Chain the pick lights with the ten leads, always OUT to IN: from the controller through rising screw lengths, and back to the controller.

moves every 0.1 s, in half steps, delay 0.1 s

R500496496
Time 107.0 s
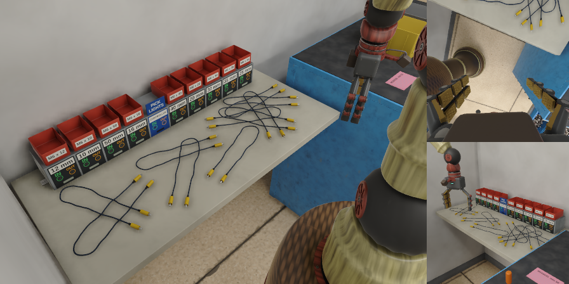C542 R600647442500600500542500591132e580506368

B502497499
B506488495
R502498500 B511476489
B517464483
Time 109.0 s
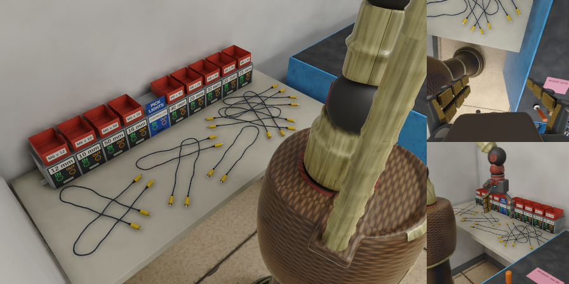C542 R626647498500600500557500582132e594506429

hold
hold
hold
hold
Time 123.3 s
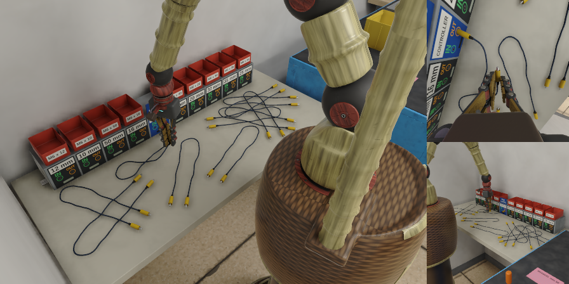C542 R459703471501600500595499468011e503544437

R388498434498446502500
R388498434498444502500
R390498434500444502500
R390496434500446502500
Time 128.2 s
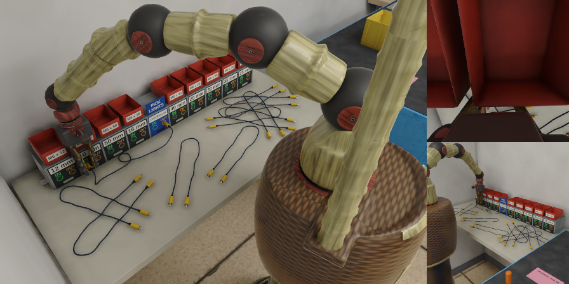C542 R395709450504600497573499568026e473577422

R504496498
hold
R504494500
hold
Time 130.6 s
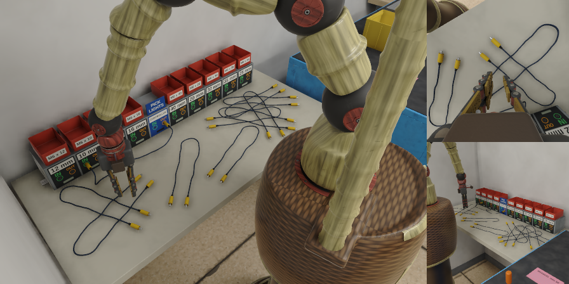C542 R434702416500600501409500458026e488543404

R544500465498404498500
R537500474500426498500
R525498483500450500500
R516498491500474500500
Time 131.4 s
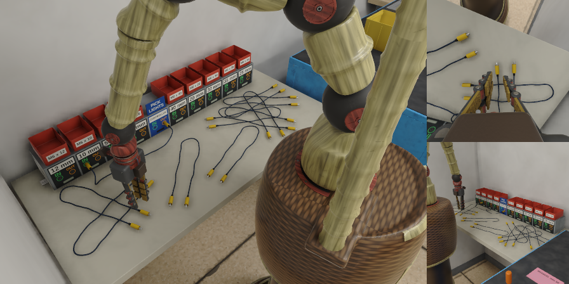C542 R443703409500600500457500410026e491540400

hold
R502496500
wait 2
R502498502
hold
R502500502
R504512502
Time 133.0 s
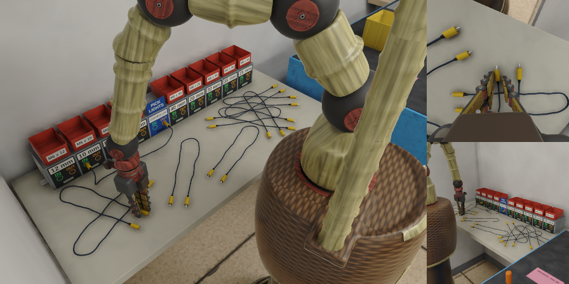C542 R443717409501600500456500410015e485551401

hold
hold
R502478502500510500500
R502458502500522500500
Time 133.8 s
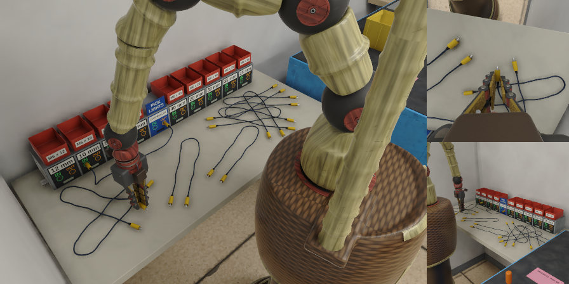C542 R443706410499600500435500424011e489543401

R468490540498600500500
R462498544500606500500
R465498546502606500500
R467496546502606502500
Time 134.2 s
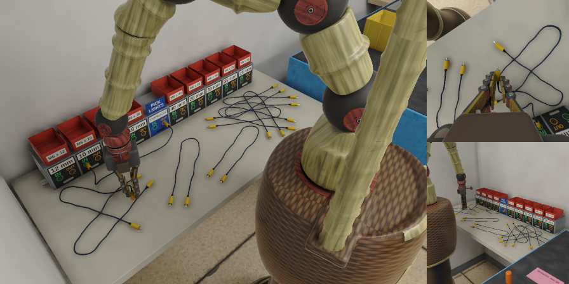C542 R436703418500600499402500483011e489543405

R466496544502608502500
R468496544500608502500
R464498544500608502500
R465498546500608502500
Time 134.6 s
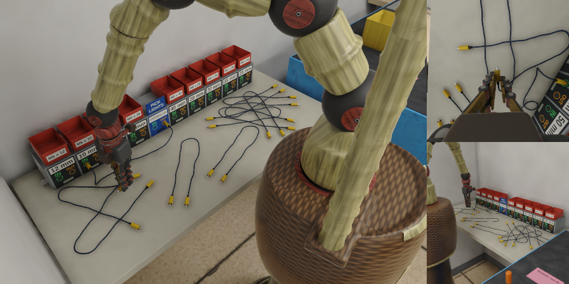C542 R429703427500600500417500555011e486547409

R466498544500608500500
R467496546500608500500
R466496544500610502500
R464498544500608502500
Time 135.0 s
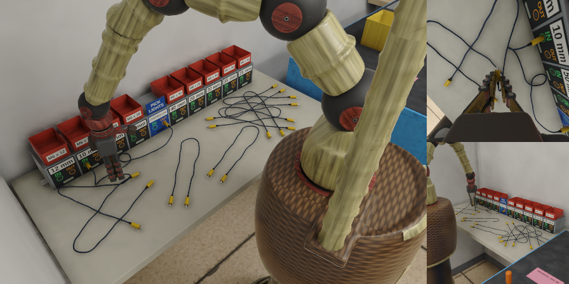C542 R421703436501600500479500598011e484552414

R465500546500606502500
R463504550500600502500
R463512548500580502500
R466520544500558500500
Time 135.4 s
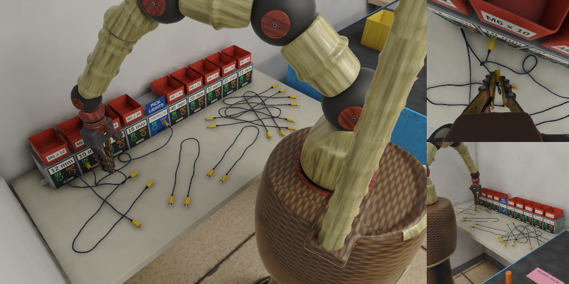C542 R413704446500600500552500586011e481558419

R476518533500534500500
R483512521500518502500
R494502508
R502496502502502502500
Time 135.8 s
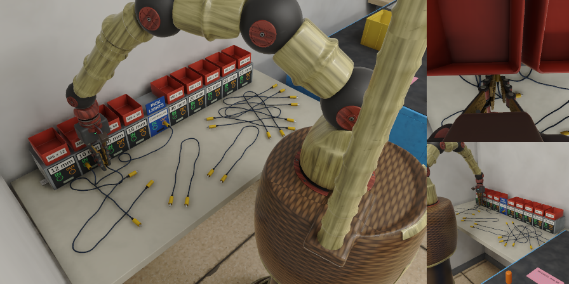C542 R407709453501600499574500567011e478567423

hold
R502496500500500500500
hold
hold
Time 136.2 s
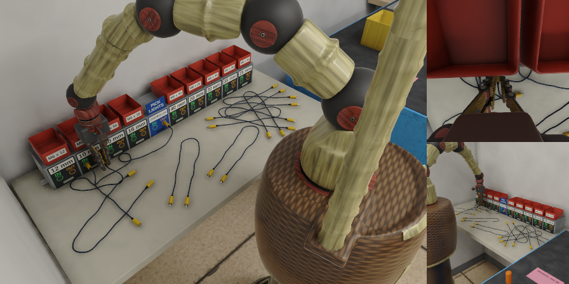C542 R406708453500600500575500566011e478567423

hold
R504496500
hold
hold
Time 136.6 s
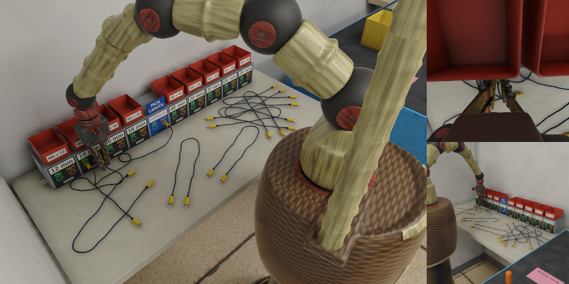C542 R406709453500600500575500566011e478567423

hold
R498496504
R494496508502498502500
R493494510
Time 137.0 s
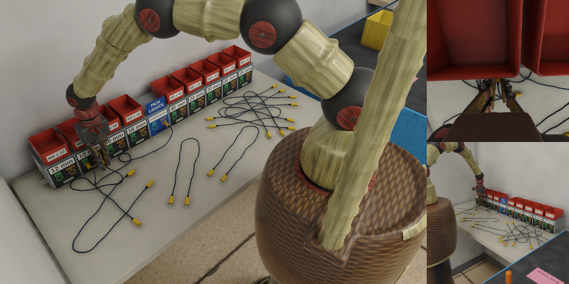C542 R406709454500600500575500566011e478567423

R495496510
R495494510
R495494510502500502500
R491492513
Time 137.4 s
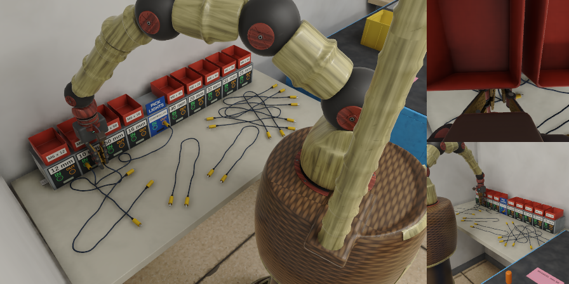C542 R404709455500600501574500567011e478569424

R487490517502500504500
R487488517
R487488517504500506500
R483486519
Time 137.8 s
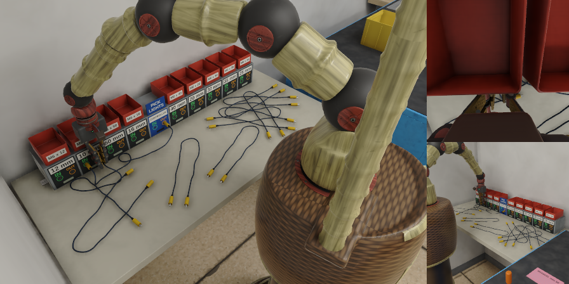C542 R404709456500600500574500567011e477570425

R483486521
R485484519504500506500
hold
hold
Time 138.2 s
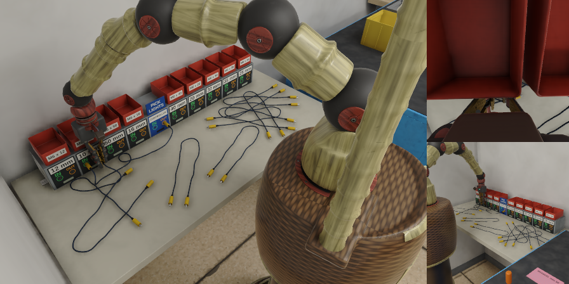C542 R403709457500600501574500568011e477571425

R494490508502502504515
R502492500500502502500
R504494500
R504494500
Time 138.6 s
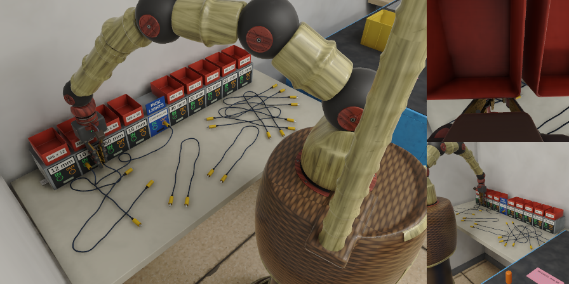C542 R403709457500600500574500567011e477571425

hold
hold
hold
R504496500
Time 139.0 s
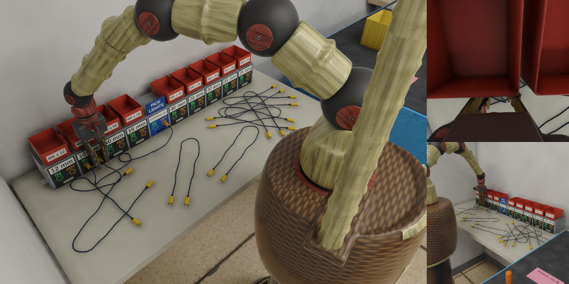C542 R403708457499600501574500567026e477569425

hold
hold
R510474493500496500500
R517454483500490500500
R524448469500470500500
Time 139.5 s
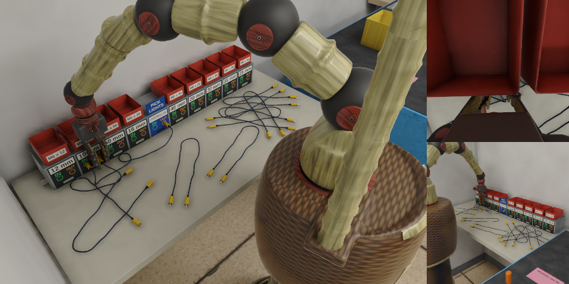C542 R404708456500600501574500568026e478568424

R534464456500446498500
R537482446500418498500
R539496442500398498500
R542502437500388498500
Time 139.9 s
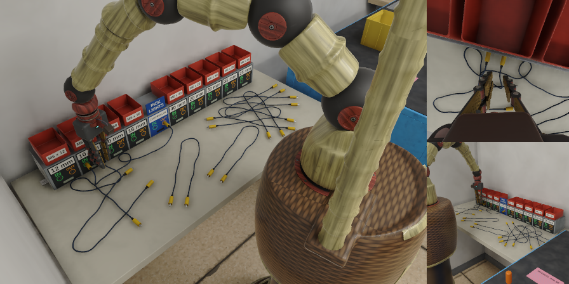C542 R409700448499600501545500589026e481557419

R542500435500384500500
R544500435498384500500
R546502435498384498500
R544502435500384498500
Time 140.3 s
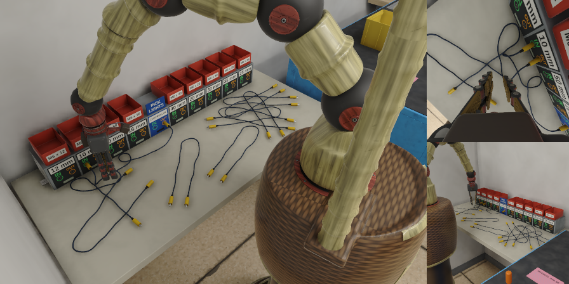C542 R418701435499600500466499594026e484551413

R542502435500384500500
R542500435500384500500
R544500435500384500500
R544500435500384500500
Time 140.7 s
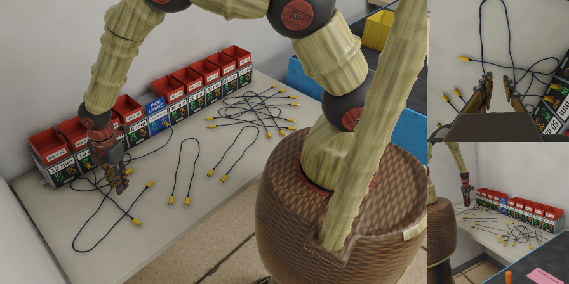C542 R426702421500600500408500539026e486547406

R542502437500386500500
R541502442500392498500
R537502446500400498500
R530498458500422500500
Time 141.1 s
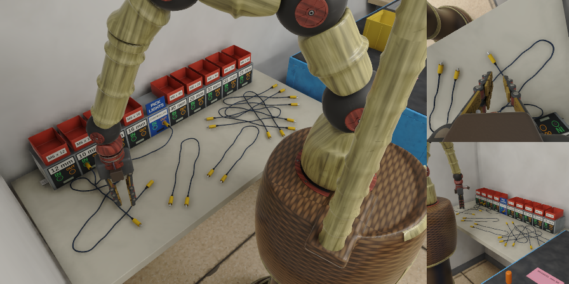C542 R435703408500600500408500460026e488543399

R522498473500448500500
R511496487498474500500
hold
hold
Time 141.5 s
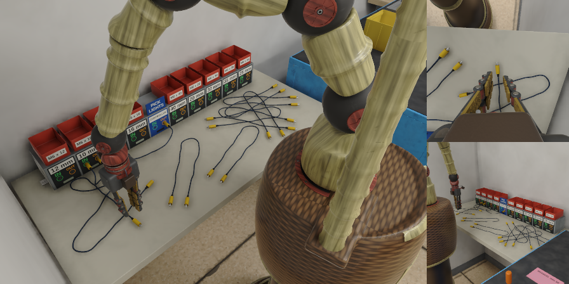C542 R439703401500600500432500426026e489542395

hold
R502514500500500498500
R504532500498498498500
R504550500498498496500
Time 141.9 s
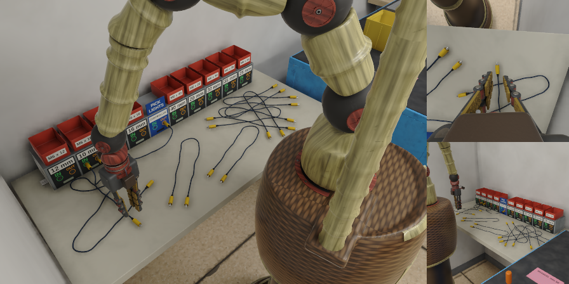C542 R438704402501600500433500426026e488543395

R502554502498500498474
R502546500498500500500
R504528500
R506510500
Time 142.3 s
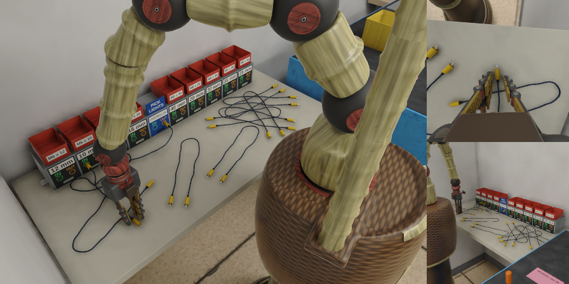C542 R438716402503600498433500426026e483552396

hold
hold
hold
R502480500500510500500
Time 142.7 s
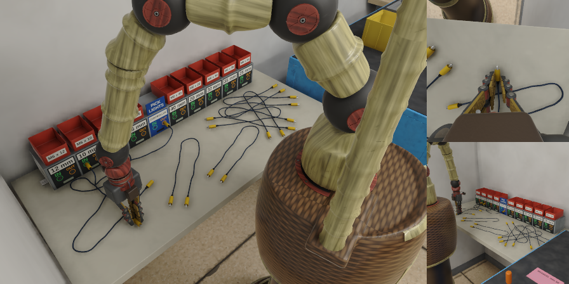C542 R439717402502600498433500426012e483553396

R502458500500522500500
R496434502500540500500
R490426507500556500500
R473442514500574500500
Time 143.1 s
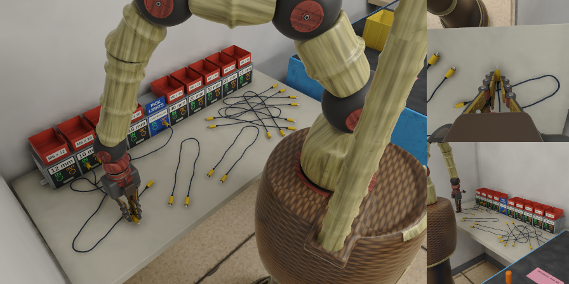C542 R438710402502600498423500437011e486547396

R453468521500588500500
R437492528500600500500
R430498530500608500500
R432498530500612500500
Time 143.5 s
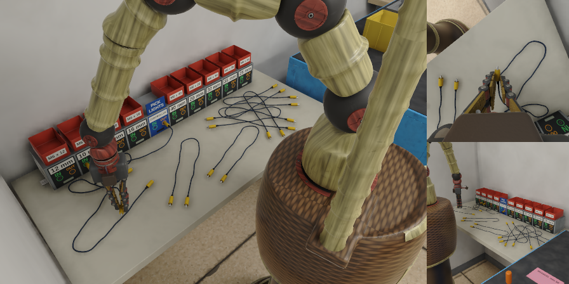C542 R429703405500600498400500492011e485545398

R432496530502612502500
R434496530502612502500
R434496530502612502500
R432496530500612500500
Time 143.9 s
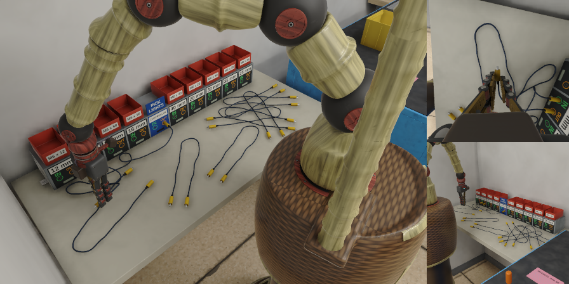C542 R414703412500600499424501566011e480552401

R432498530500612500500
R432498532500612500500
R432498532502612502500
R432498532500610502500
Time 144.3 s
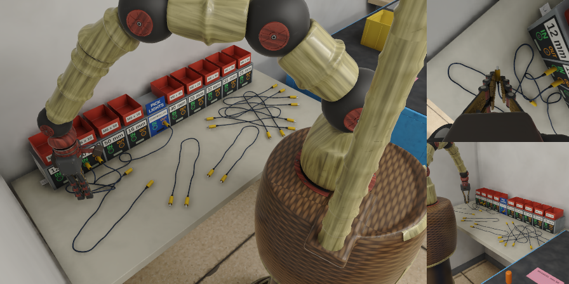C542 R399704418500600500494500600011e475561403

R434502532500606502500
R442512537500584502500
R454520541500560500500
R470518534500536502500
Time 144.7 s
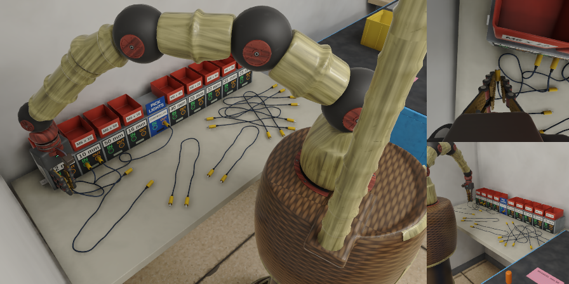C542 R385705425500600500561499579011e469573406

R483510523500520502500
R495502510500508502500
hold
hold
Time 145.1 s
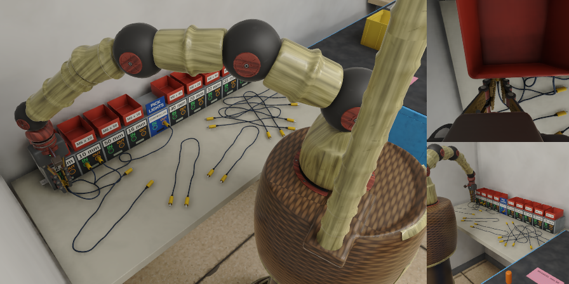C542 R380709430500600500575500566011e467582409

hold
R500496504
R494496508500498500500
R495496512
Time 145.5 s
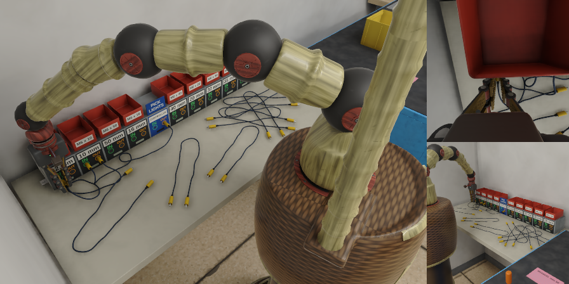C542 R380709430500600500575500566011e467582409

R495496510
R495494510502500502500
R493490510
R491490513502500504500
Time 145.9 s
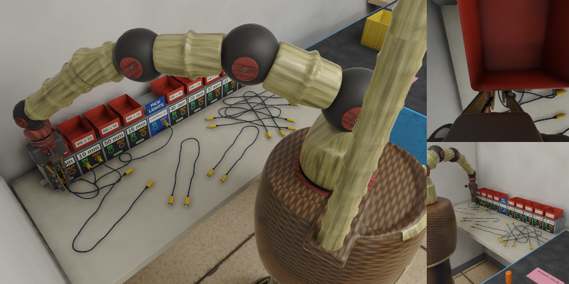C542 R378709432501600500574499567011e467585410

R489490515
R489490517
R487490517502500506500
R487488517504500506500
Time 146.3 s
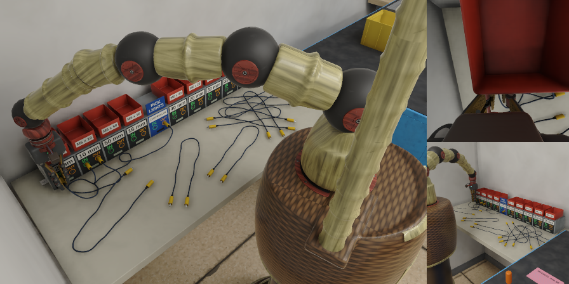C542 R377708433501600500574499567011e466587411

R487488517504500506500
R487486517
hold
hold
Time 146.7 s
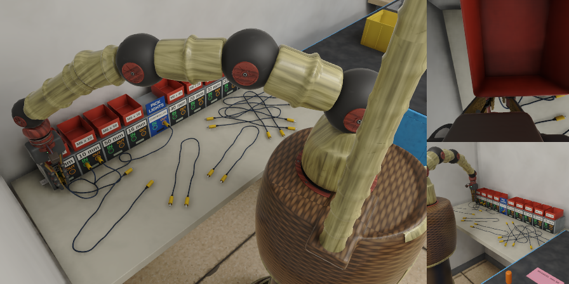C542 R377709433500600500574499567011e466588411

R494492508502500504515
R502494500500500502500
R504496500500500500500
R506496500
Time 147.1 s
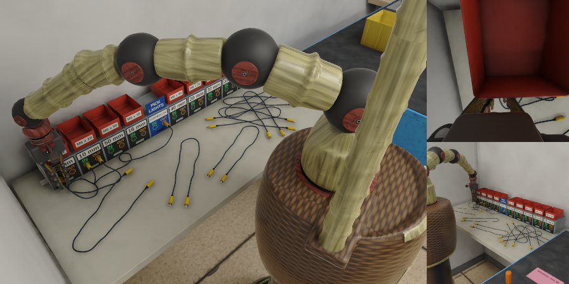C542 R377708434500600500574500567014e466588411

hold
hold
hold
hold
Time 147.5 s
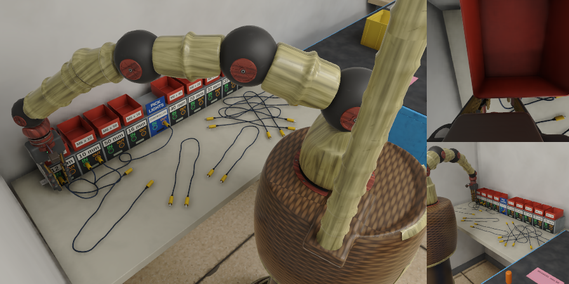C542 R377708433501600500574499567026e466586411

hold
hold
hold
hold
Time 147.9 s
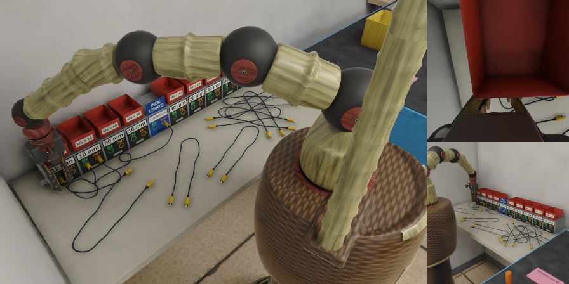C542 R377709434501600500574499567026e466587411

hold
R506494498
hold
hold
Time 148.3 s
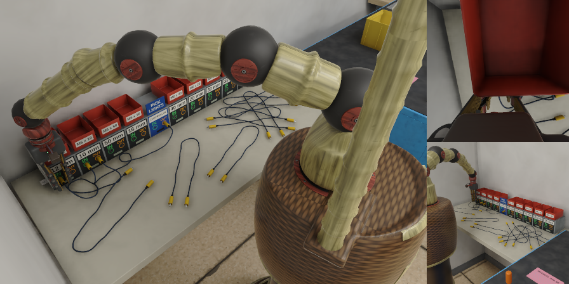C542 R377708433501600500574499567026e466586410

hold
R514474495500502500500
R525456489500506502500
R547448489500518502500
